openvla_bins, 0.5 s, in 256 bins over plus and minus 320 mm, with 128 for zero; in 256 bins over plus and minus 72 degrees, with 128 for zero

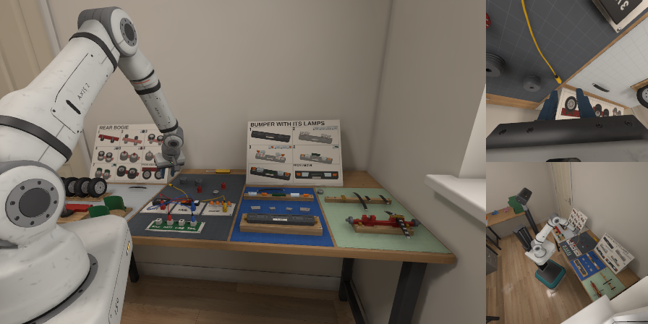R -330 54 969, -33 66 67, -82 16 -56, 32. Base. Camera 425, -4 -95 -32

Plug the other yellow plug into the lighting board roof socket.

125 132 133 132 121 122 74 128 128 128
